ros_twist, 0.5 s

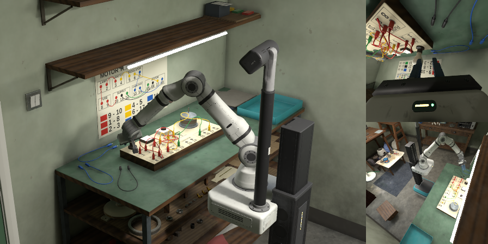R 679 141 166, 56 -50 -66, 50 84 -20, 28. Base. Camera -1008 1899 1337, 56 -73 -40, -79 -61 1

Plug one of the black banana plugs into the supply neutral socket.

twist: {linear: {x: 0.029, y: -0.018, z: -0.144}, angular: {x: 0.22, y: -0.25, z: -0.34}}
gripper: {position: 0.028}
cmd_vel: {linear: {x: 0.000, y: 0.000}, angular: {z: 0.000}}
